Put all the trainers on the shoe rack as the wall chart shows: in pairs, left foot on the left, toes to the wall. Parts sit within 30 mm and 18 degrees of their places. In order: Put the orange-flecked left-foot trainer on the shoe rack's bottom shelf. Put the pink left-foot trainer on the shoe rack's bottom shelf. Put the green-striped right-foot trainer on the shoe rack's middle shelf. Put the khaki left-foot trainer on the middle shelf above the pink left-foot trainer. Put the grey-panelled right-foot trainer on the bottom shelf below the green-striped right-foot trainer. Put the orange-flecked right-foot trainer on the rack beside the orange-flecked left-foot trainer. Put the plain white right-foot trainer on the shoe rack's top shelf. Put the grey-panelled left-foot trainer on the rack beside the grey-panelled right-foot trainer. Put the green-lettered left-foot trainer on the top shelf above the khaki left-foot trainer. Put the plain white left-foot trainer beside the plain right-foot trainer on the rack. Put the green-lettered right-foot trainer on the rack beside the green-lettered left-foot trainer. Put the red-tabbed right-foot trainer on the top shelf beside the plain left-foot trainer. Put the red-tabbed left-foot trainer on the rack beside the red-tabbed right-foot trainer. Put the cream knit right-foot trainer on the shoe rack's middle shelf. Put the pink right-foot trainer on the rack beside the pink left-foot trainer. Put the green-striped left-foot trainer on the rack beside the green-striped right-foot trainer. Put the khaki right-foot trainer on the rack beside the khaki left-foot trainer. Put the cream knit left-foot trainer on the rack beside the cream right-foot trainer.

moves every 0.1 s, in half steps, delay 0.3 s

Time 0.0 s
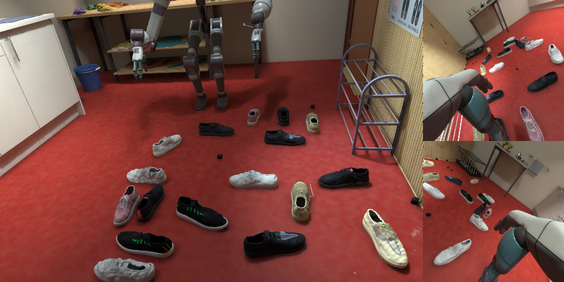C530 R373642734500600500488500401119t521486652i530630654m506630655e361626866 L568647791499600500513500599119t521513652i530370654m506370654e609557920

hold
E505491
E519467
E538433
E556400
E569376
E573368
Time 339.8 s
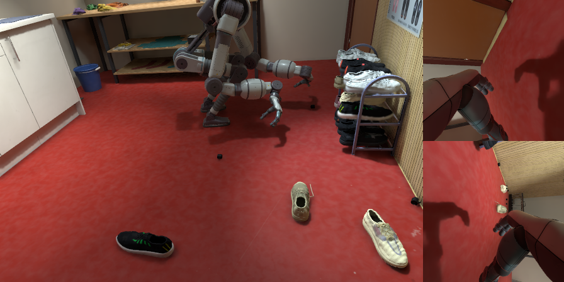C530 R573737699433567467544500410108t521494653i530622655m505622654e486675728 L669737851463567564413500450109t522506654i530378655m506378654e567677855

B437500492
B433499491
B431499491
B431500491
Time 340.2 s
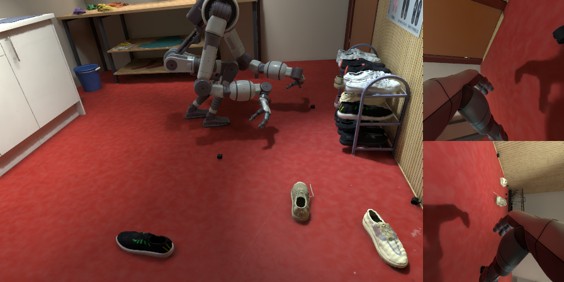C530 R552737697433567469542500409108t521494653i530622655m505622654e465675727 L651737847464567565413500451109t522506654i530378655m506378654e548677852

B432500492
B434500492
B439499492
B445499493
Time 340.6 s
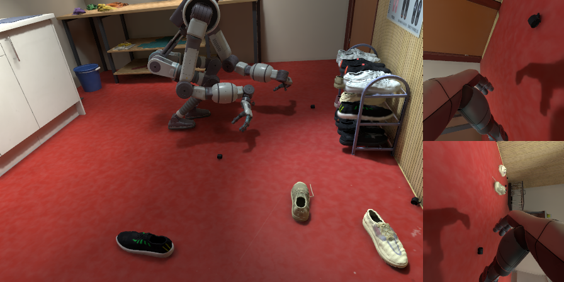C530 R520737694432567470540500408108t521494653i530622655m505622654e434675726 L623737841466567566411500454109t522506654i530378655m506378654e521677849

B452500494
B461500495
B471500496
B481500498
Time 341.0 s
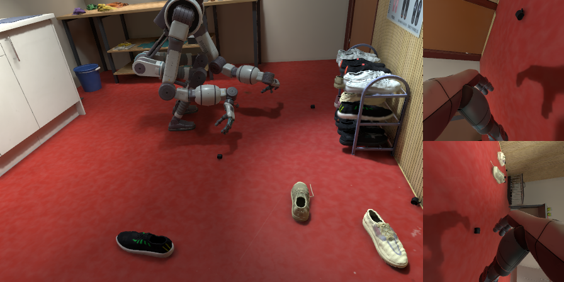C530 R491737691431567472538500407108t521494653i530622655m505622654e406675726 L597737836467567567410500456109t522506654i530378655m506378654e495677847

B491500499
B494497498
B487490496
B475483494
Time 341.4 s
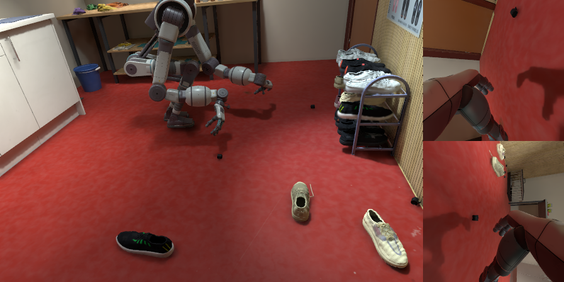C530 R476737691431567473537500407108t521494653i530622655m505622654e392675726 L584737834468567567410500457109t522506654i530378655m506378654e482677846

R498500500 B464477491
B456472489
B450468488
B447466487
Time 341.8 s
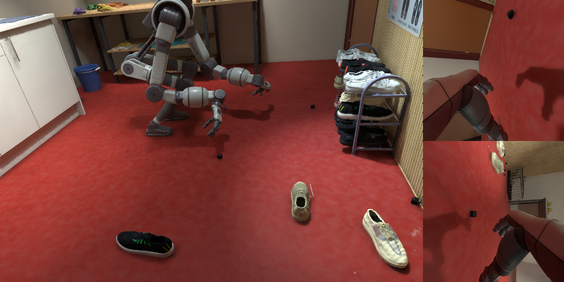C530 R470737687431567473536500407108t521494653i530622655m505622654e386675723 L579737829468567567409499458109t522506654i530378655m506378654e477677842

B446466487
B448467487
B453470488
B460474489
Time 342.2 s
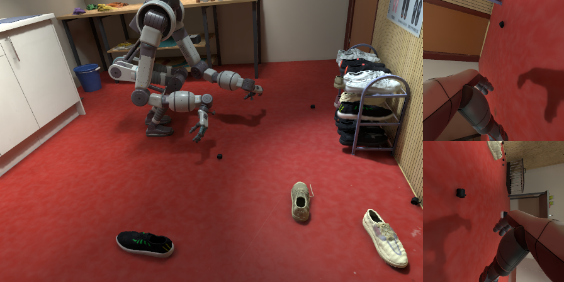C530 R445737672430567476533500405108t521494653i530622655m505622654e363675711 L559737811471567568408500461109t522506654i530378655m506378654e458677827

B468480492
L500502500500500500500 B478486495
B489493497
B498497497
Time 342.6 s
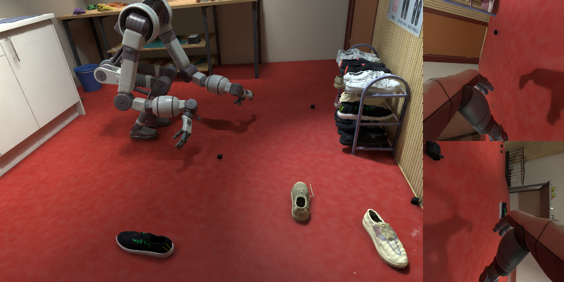C530 R420737658429567479529500404108t521494653i530622655m505622654e339675700 L539737793474567569407500464109t522506654i530378655m506378654e438677813

B503495492
B504490485
B504484477
B504479470
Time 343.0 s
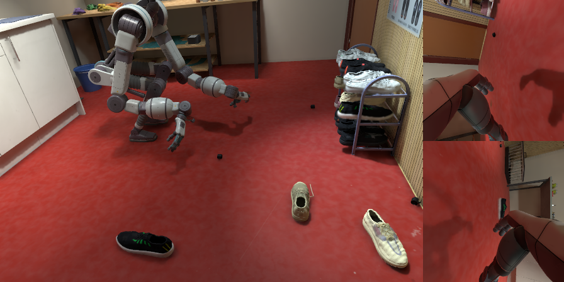C530 R412737654429567479528500404108t521494653i530622655m505622654e331675697 L532737787475567570406500466109t522506654i530378655m506378654e432677808

B505475464
B506471458
B507468454
B508465450
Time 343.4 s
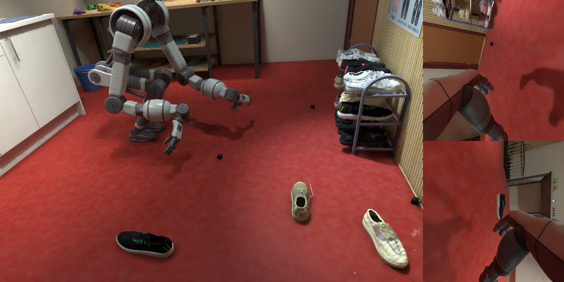C530 R406737644428567484522500402108t521494653i530622655m505622654e328675692 L534737769479567571404500471109t522506654i530378655m506378654e435677797

B508463447
B508462444
L500500500 B508462443
B508462444
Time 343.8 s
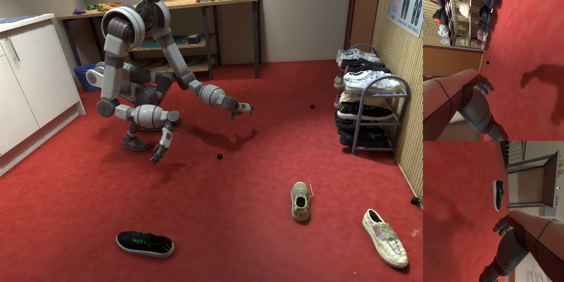C530 R389737623426567493509500400108t521494653i530622655m505622654e318675681 L533737731488567573401500484109t522506654i530378655m506378654e439677771

B508462445
B508463447
B507466450
B507469454
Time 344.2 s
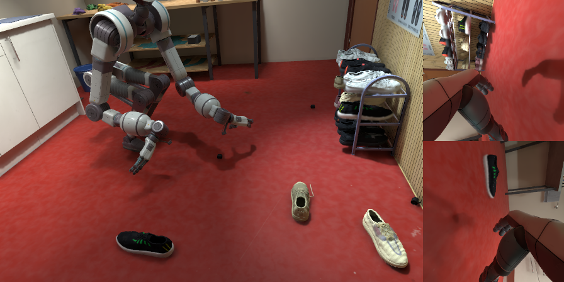C530 R362737599426567507490500400108t521494653i530622655m505622654e301675667 L523737678502567574400500503109t522506654i530378655m506378654e437677730

B506472459
B506475464
B505480470
B504485477
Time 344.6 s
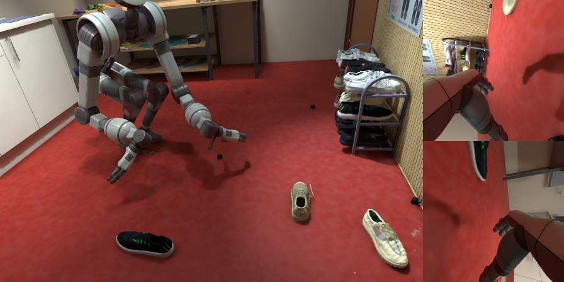C530 R340737585428567517478500403108t521494653i530622655m505622654e291675662 L510737642512567574401500516109t522506654i530378655m506378654e433677710

B502490485
B501495492
B504497498
B513496500
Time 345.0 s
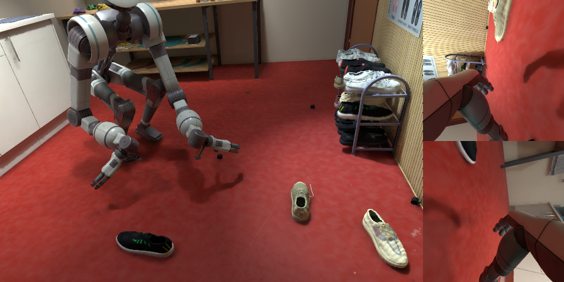C530 R324737577430567523469500405108t521494653i530622655m505622654e282675658 L499737618518567572403500525109t522506654i530378655m506378654e428677692

B526492500
B539488500
B549485500
B556483500
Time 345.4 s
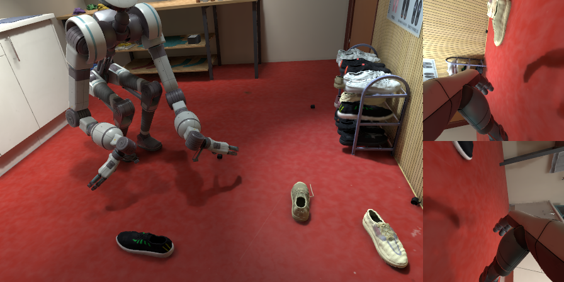C530 R323737573430567524468500405108t521494653i530622655m505622654e283675653 L498737612519567572403500526109t522506654i530378655m506378654e429677686

B560481500
B562480500
B560481500
B555483500
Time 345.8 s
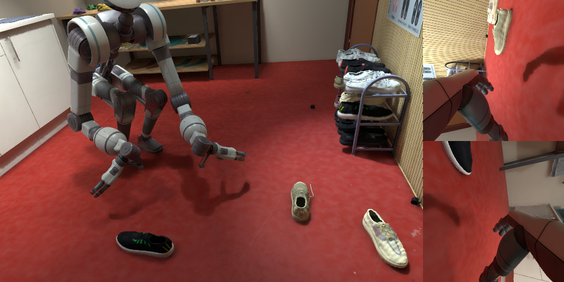C530 R333737557430567524468500405108t521494653i530622655m505622654e291675638 L508737596519567572403500526109t522506654i530378655m506378654e438677671

B548485500
B538488499
B527492499
B514496500
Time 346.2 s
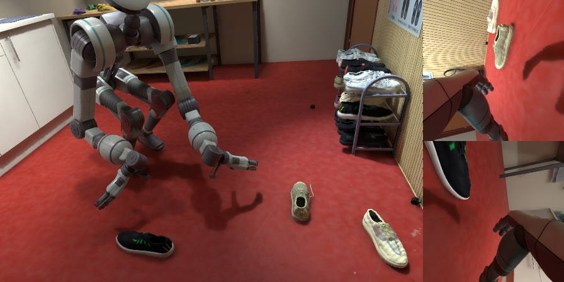C530 R346737534430567524468500405108t521494653i530622655m505622654e305675615 L521737573519567572403500526109t522506654i530378655m506378654e451677648

B507499501
B511501500
B524502500
B539502500
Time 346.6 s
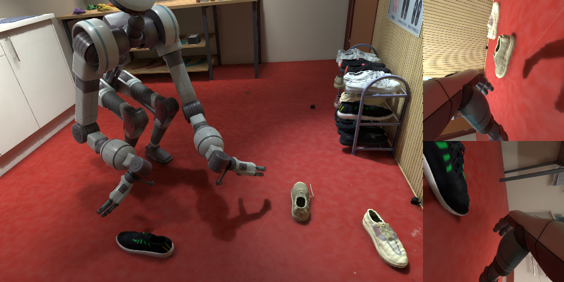C530 R353737523430567524467500405108t521494653i530622655m505622654e312675604 L528737562519567572403500526109t522506654i530378655m506378654e458677637

B550503501
B558503501
B563504501
B566504500
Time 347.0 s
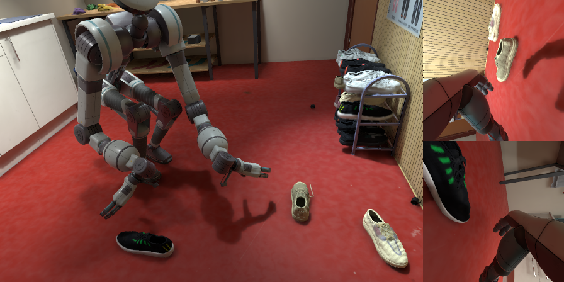C530 R360737517430567524468500405108t521494653i530622655m505622654e318675599 L535737557519567572403500526109t522506654i530378655m506378654e465677632

B566504500
B563504501
B558503501
B550503501
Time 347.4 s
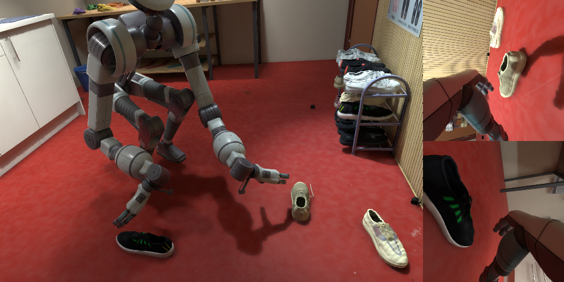C530 R380737501430567524468500405108t521494653i530622655m505622654e339675582 L555737541519567572403500526109t522506654i530378655m506378654e485677616

B540502500
B528502500
B515501500
hold
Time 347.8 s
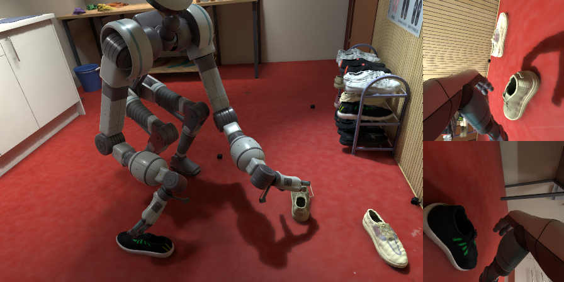C530 R400737485430567524468500405108t521494653i530622655m505622654e358675567 L575737525519567572403500525109t522506654i530378655m506378654e505677600

hold
hold
hold
hold
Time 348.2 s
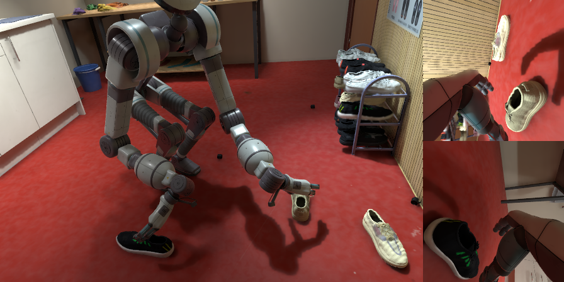C530 R406737480430567524468500405108t521494653i530622655m505622654e365675562 L581737520519567572403500525109t522506654i530378655m506378654e511677595

hold
R506514500 L506514503
R514534501 L514532506
R521558502 L519556509
